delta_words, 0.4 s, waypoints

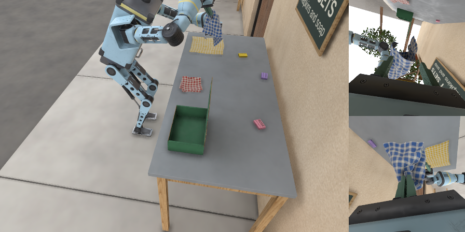R 222 577 1473, 48 82 31, -82 30 48, 3. L 285 753 1614, -16 -7 -98, 99 1 -16, 70. Base. Camera 973, 0 71 70, 100 0 0

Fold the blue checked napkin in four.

R tipaway 0 close 2 L right 5 down 25 near 37 tipnear 2 B500500500
